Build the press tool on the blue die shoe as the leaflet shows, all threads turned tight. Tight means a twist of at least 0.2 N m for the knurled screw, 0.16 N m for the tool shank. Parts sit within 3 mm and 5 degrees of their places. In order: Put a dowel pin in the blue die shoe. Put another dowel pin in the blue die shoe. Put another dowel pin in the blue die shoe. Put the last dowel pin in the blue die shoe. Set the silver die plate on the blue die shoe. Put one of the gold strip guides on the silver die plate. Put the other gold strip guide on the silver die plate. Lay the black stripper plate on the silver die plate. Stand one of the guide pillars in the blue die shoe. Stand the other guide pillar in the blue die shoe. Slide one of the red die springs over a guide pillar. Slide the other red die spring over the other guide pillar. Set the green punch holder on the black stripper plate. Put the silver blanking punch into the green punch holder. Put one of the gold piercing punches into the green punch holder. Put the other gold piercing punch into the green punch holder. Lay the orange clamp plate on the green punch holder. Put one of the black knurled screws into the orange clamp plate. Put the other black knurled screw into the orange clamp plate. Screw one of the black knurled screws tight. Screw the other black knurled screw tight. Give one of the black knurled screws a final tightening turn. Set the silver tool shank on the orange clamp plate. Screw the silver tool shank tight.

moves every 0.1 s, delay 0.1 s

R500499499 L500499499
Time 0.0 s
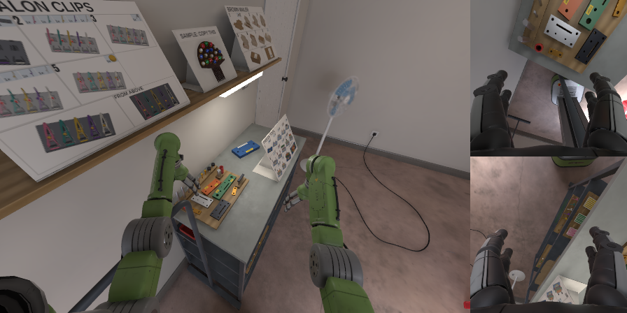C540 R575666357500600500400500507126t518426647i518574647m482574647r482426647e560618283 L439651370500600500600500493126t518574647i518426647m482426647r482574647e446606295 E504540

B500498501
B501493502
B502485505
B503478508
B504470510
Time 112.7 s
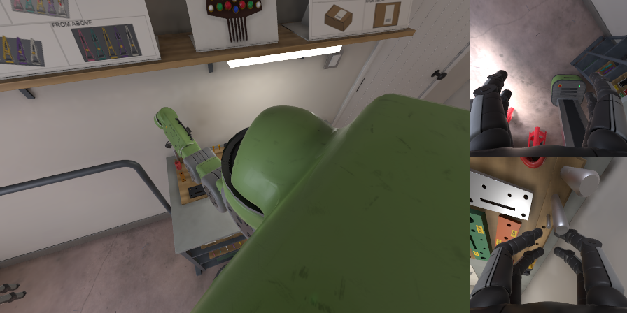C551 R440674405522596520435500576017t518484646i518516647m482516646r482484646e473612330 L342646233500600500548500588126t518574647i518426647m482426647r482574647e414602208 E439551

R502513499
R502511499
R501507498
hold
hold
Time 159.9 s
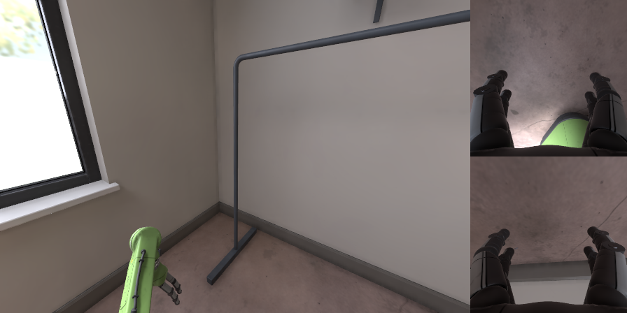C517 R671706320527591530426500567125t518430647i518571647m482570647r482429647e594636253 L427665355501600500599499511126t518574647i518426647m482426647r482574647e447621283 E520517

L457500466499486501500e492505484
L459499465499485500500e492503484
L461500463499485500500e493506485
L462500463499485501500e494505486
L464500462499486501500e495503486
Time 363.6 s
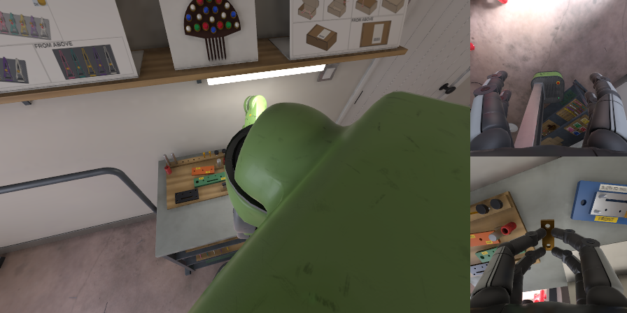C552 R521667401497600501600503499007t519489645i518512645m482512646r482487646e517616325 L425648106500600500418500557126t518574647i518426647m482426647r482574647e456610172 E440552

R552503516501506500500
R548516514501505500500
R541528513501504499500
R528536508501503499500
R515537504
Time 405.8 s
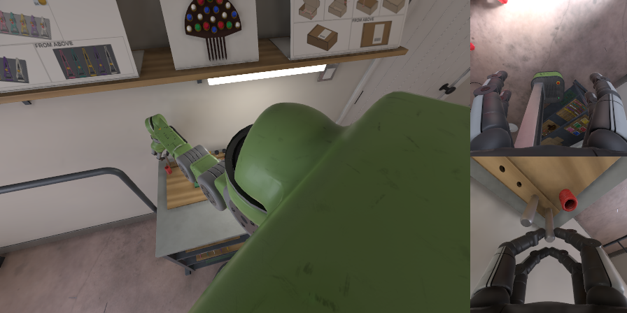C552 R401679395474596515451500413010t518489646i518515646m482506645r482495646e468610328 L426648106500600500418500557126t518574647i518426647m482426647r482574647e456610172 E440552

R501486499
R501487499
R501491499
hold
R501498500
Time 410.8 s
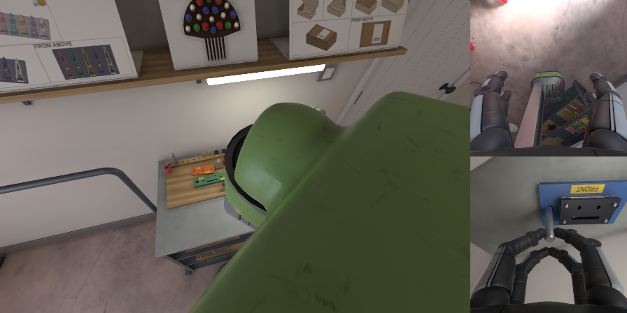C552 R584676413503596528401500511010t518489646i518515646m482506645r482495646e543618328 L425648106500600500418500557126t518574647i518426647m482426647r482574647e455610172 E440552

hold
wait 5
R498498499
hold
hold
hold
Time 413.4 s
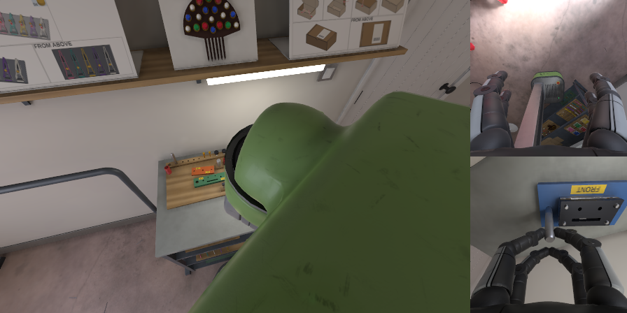C552 R584678413503596529401499511010t518489646i518515646m482506645r482495646e543619328 L425648106500600500418500557126t518574647i518426647m482426647r482574647e455610172 E440552

hold
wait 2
R499502499
R499506499
R499508499
R499507499t500511495i500482492m500484492r500516492
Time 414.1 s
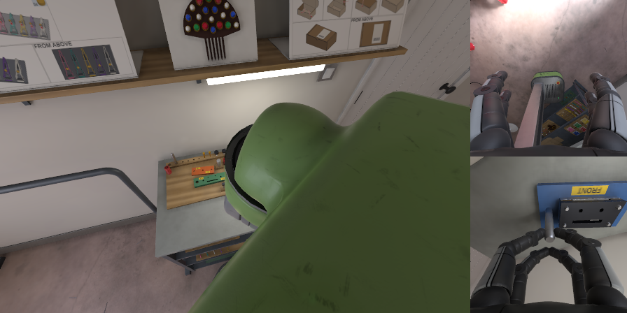C552 R584680413503596529401499511010t518489646i518515646m482506645r482495646e543620328 L425648106500600500418500557126t518574647i518426647m482426647r482574647e455610172 E440552

R499504499t500504499i500494498m500494498r500505498
Rt500499500i500501500m500501500r500499500
Rt500499500m500501500r500499500
Rt500498500i500502500m500502500r500499500
Rt500498500i500502500m500502500r500498500
Rt500494500i500506500m500507500r500493500
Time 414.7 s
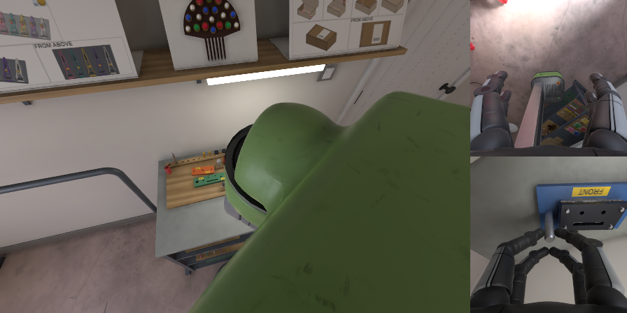C551 R584682413503596529401499511014t518487647i518517646m482508646r482493646e543620328 L425648106500600500418500557126t518574647i518426647m482426647r482574647e455610172 E440552

R500499499t500493500i500507500m500511500r500488500
Rt500495500i500505500r500489500
Ri500501500m500507500r500492500
R500498499i500498500
R500492499i500497500
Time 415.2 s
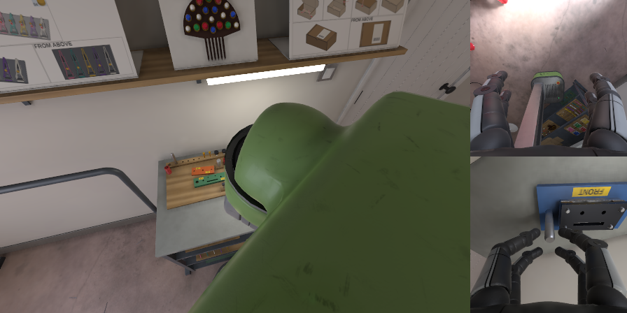C552 R584682413503596529401499511027t518480647i518523646m482518646r482482646e543620328 L425648106500600500418500557126t518574647i518426647m482426647r482574647e455610172 E440552

R500485499
R499482499
R499484499
R499490500
R500495500
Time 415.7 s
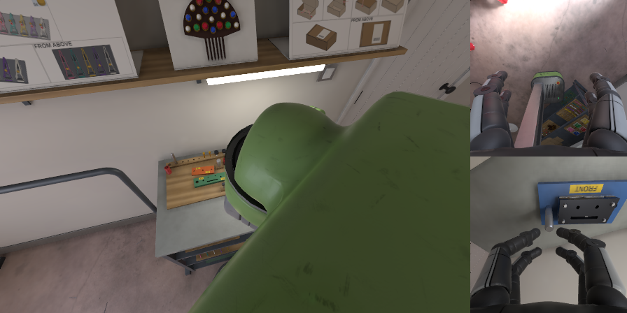C552 R584675412503596529401500511024t518480647i518520646m482520646r482480646e543619328 L425648106500600500418500557126t518574647i518426647m482426647r482574647e455610172 E440552

hold
hold
R492494496500499501500
R482487493500497500500
R469482490501495500500
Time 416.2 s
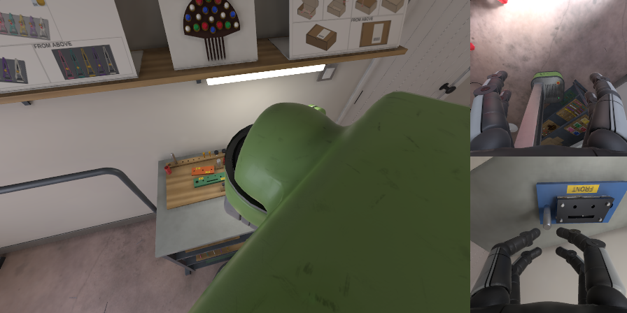C552 R581672412502596529401499510024t518480647i518520646m482520646r482480646e542619327 L425648106500600500418500557126t518574647i518426647m482426647r482574647e455610172 E440552

R458480487500494500500
R452480484500493500500
R450481484500492500500
R449482485499492501500
R448483485499492501500
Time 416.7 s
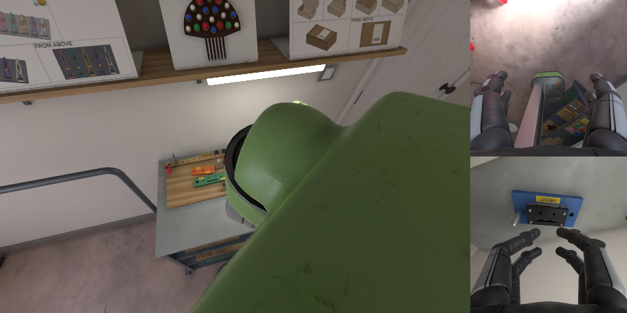C551 R559662405499595531400500498024t518480647i518520646m482520646r482480646e532626319 L425648106500600500418500557126t518574647i518426647m482426647r482574647e456610172 E440552

R448486486499492501500
R448488487499492500500
R447489489499492500500
R446491490499491501500
R445494492500491501500
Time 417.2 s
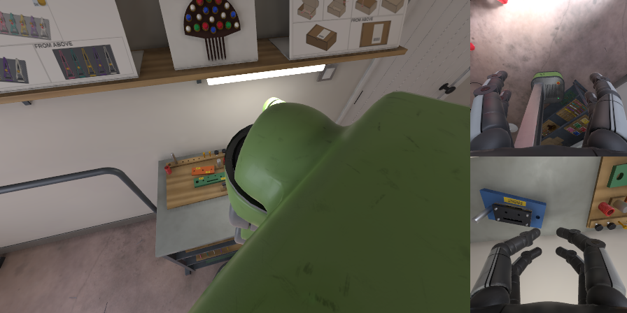C551 R531655398495595529401500484024t518480647i518520646m482520646r482480646e521629312 L425648106500600500418500557126t518574647i518426647m482426647r482574647e456610172 E440552

R445498494500492501500
R445501495499492501500
R445503497499492500500
R445505499500492500500
R446506500500492501500
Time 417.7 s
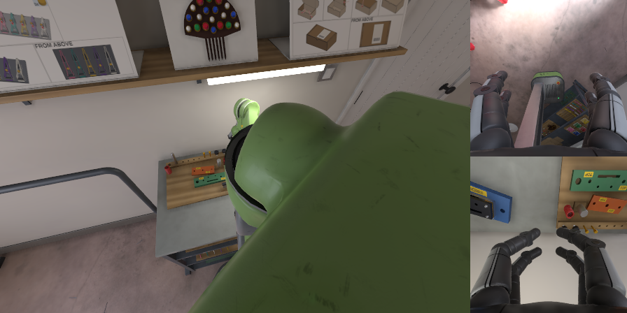C551 R501656395491596528405500469024t518480647i518520646m482520646r482480646e512630310 L425648106500600500418500557126t518574647i518426647m482426647r482574647e456610173 E440552

R447506500500493501500
R447507500500493501500
R446507500500493501500
R446507501501493501500
R447508502501493501500
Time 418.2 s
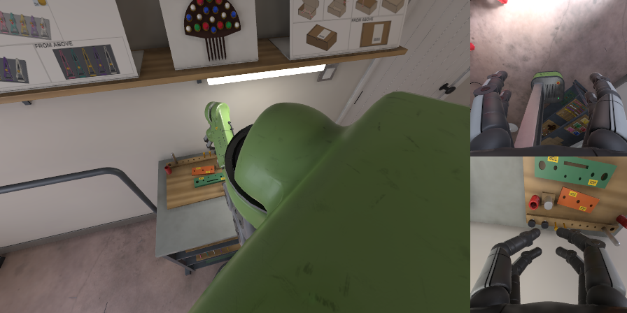C551 R472659395488596526410500457024t518480647i518520646m482520646r482480646e503630312 L425648106500600500418500557126t518574647i518426647m482426647r482574647e456610172 E440552

R447509502500493501500
R447509502500493501500
R447509502501493501500
R448509502501493501500
R448509503501494501500
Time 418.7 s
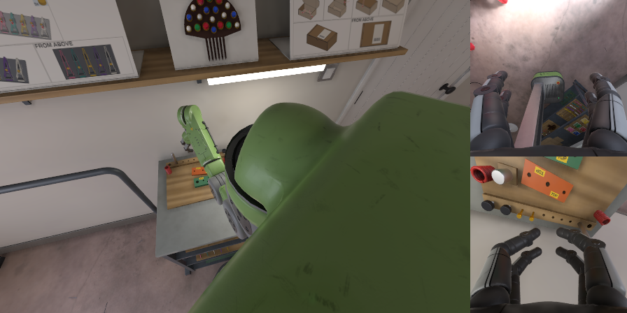C552 R443665397484596524416500446024t518480647i518520646m482520646r482480646e491627317 L425648106500600500418500557126t518574647i518426647m482426647r482574647e456610172 E440552

R447509503500494501500
R449510503500493501500
R455510502501494501500
R463509502501495501500
R477507501
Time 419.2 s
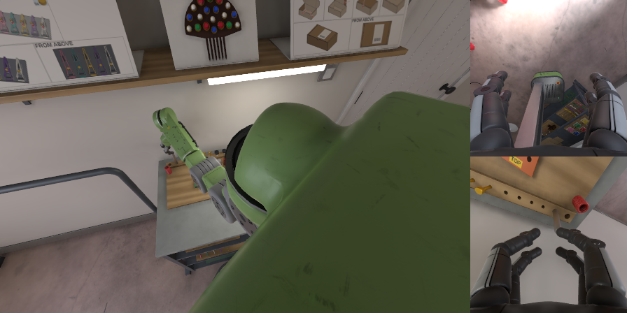C552 R416671398482596522422500437024t518480647i518520646m482520646r482480646e477619324 L426648106500600500418500557126t518574647i518426647m482426647r482574647e456610172 E440552

R489504501
R497503500
R500501501501499501500
hold
hold
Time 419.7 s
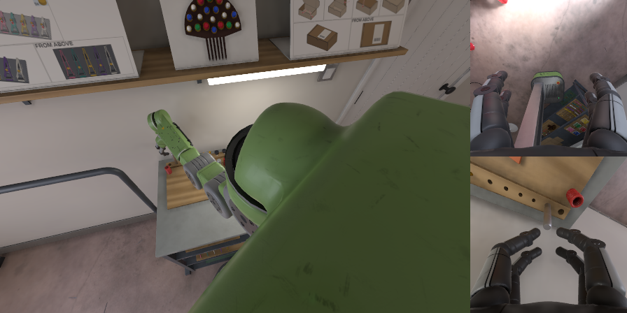C551 R411673398481595523424500435024t518480647i518520646m482520646r482480646e473616325 L426648106500600500418500557126t518574647i518426647m482426647r482574647e456610172 E440552

hold
hold
R501499499
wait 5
R502500500
hold
R502499500
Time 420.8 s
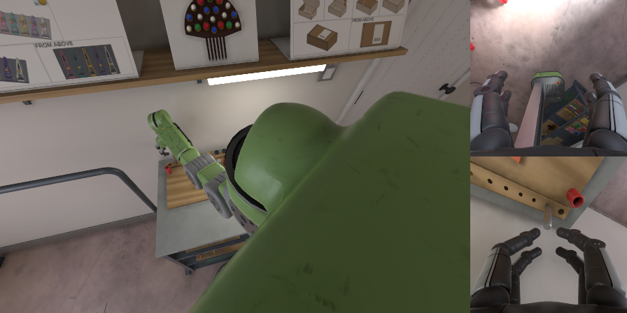C552 R411673398481595523424500435024t518480647i518520646m482520646r482480646e473616325 L426648106500600500418500557126t518574647i518426647m482426647r482574647e456610172 E440552

hold
hold
R501506500
R501513500
R501516500
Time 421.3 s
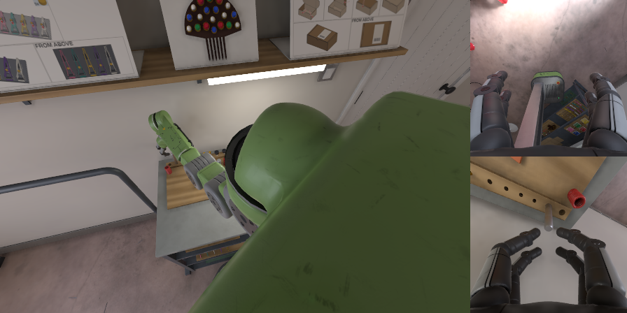C551 R411675399481595523424500435024t518480647i518520646m482520646r482480646e473616325 L426648106500600500418500557126t518574647i518426647m482426647r482574647e456610172 E440552

R501514500
R501509499
hold
hold
Rt500503500i500498500m500499500r500502500
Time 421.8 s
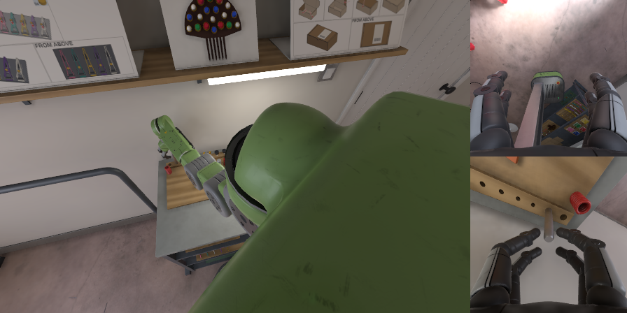C552 R411680398481595523424500435024t518480647i518520646m482520646r482480646e473617325 L426648106500600500418500557126t518574647i518426647m482426647r482574647e456610172 E440552

Rt500505500i500496500m500496500r500504500
Rt500505500i500496500
Rt500505500i500496500r500504500
R501499500t500505500i500496500m500496500r500504500
Rt500505500i500496500r500504500
Rt500499500i500501500m500496501r500504501
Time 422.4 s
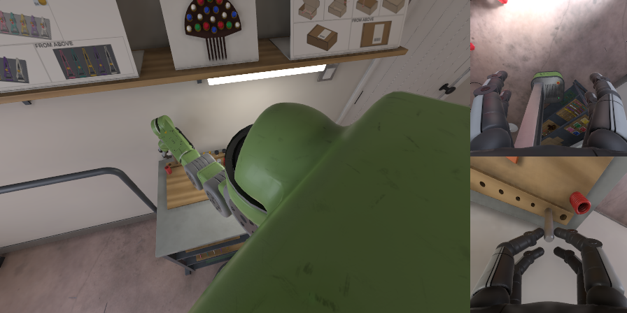C552 R411680398481595523424500435014t518486647i518516647m482516646r482485646e473617325 L426648106500600500418500557126t518574647i518426647m482426647r482574647e456610172 E440552

Rt500499500m500496501r500504501
Ri500500499m500496500r500505500
Rm500495500r500506500
Rm500494500r500506500
Rr500505500
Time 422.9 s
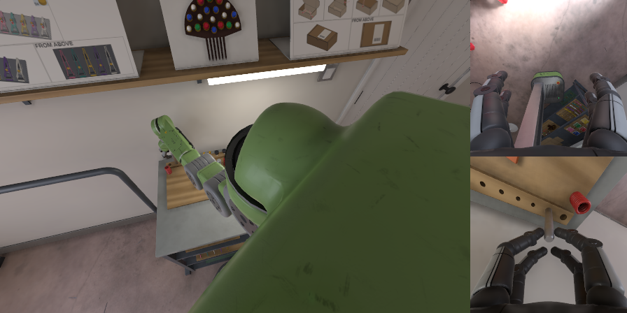C552 R411680398481595523424500435015t518486647i518517646m482510647r482491647e473617325 L426648106500600500418500557126t518574647i518426647m482426647r482574647e456610172 E440552

Rt500504498i500497499m500496498r500504498
Rt500511496i500487496m500488494r500513494
Rt500516493i500479491m500480489r500520488
Rt500517493i500477490m500478488r500523487
hold
R501497500t500515493r500521488
R501495499
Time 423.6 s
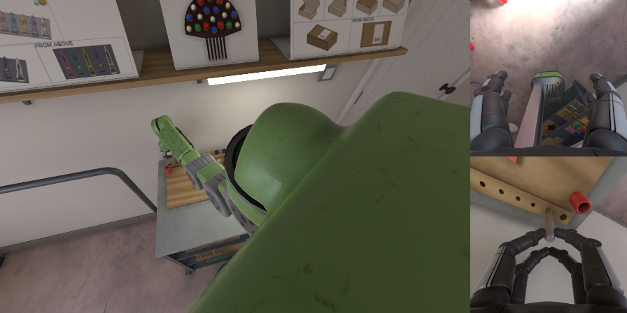C552 R411680398481595523424500435010t518489646i518515646m482506646r482496646e473617325 L426648106500600500418500557126t518574647i518426647m482426647r482574647e456610172 E440552

R501491499
R501488500
R501486500
R501487499
R501492499499500500500
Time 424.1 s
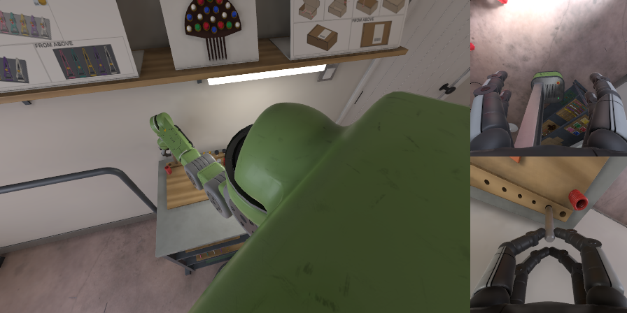C552 R411676398480595523424500435010t518489646i518515646m482506646r482496646e474616325 L426648106500600500418500557126t518574647i518426647m482426647r482574647e456610172 E440552

hold
hold
hold
R509493499500498500500
R519487499500496500500
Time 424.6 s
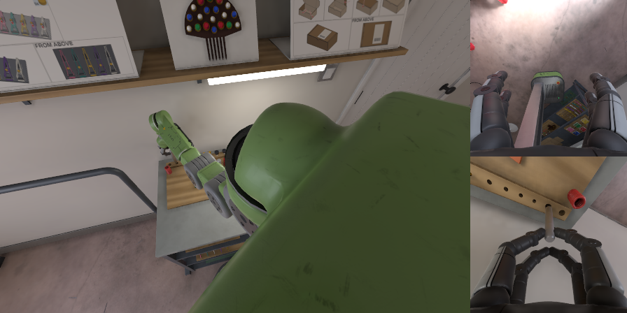C552 R411674398481596522424500435010t518489646i518515646m482506646r482496646e473616325 L426648106500600500418500557126t518574647i518426647m482426647r482574647e456610172 E440552

R534484500500494500500
R545484500500491500500
R552485500500489500500
R553487501500488500500
R554488503500487500500
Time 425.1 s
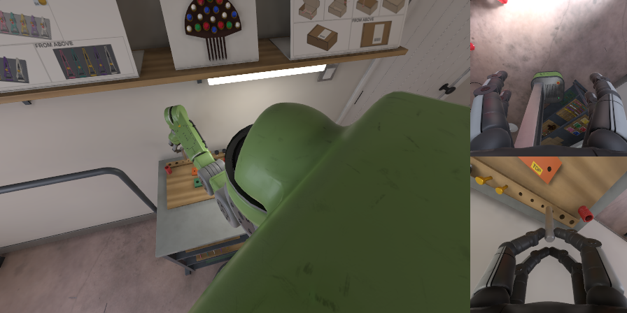C552 R429667398477595520433500425010t518489646i518515646m482506646r482496646e485623322 L426648106500600500418500557126t518574647i518426647m482426647r482574647e456610172 E440552

R554489504499485499500
R553491506499483499500
R551493508500482500500
R548495509500481500500
R545496509499481499500
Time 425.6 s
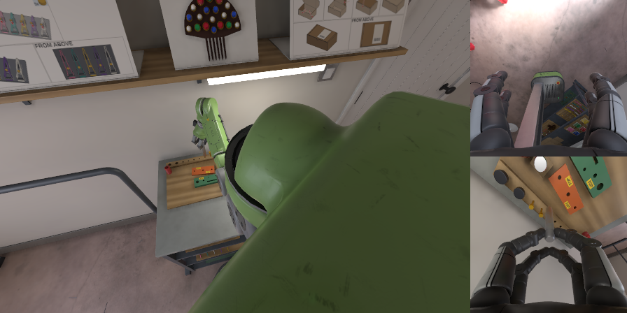C552 R457662401472595513457500410010t518489646i518515646m482506646r482496646e498624323 L425648106500600500418500557126t518574647i518426647m482426647r482574647e456610172 E440552

R541497510500482499500
R539498510500482500500
R541500510500482500500
R545501511500482500500
R549503511500484500500
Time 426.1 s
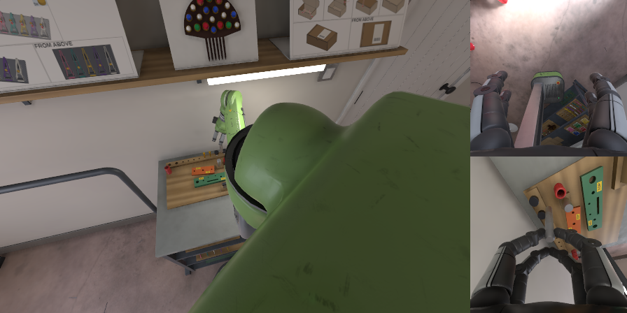C552 R479662406469595502490499400010t518489646i518515646m482506646r482496646e507619330 L425648106500600500418500557126t518574647i518426647m482426647r482574647e456610172 E440552

R552504510500487499500i500477489
R553506508500492499500
R553507506
R553509505501501500500
R552510503501504500500
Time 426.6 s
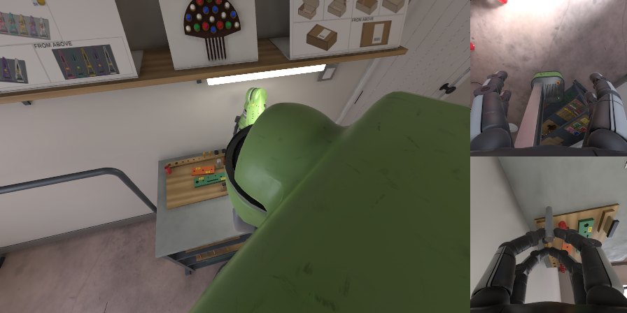C552 R506665411469595496510499400010t518489646i518515646m482506646r482496646e519613338 L425648106500600500418500557126t518574647i518426647m482426647r482574647e456610172 E440552

R552511502501506500500
R551512502500507499500
R544512502500507499500
R535511501501505499500
R522508500501503499500
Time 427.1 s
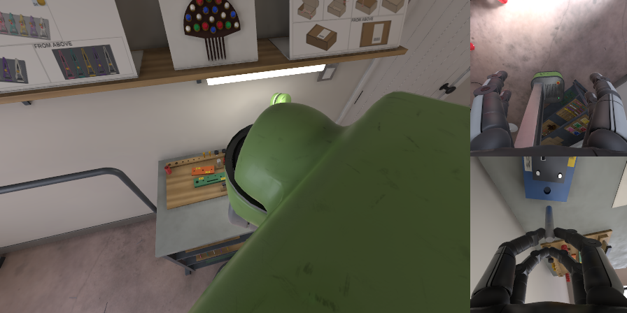C552 R532672414468595499500499400010t518489646i518515646m482506646r482496646e531610340 L425648106500600500418500557126t518574647i518426647m482426647r482574647e455610172 E440552

R511504500
R504501500500501499500
R501500499
hold
hold
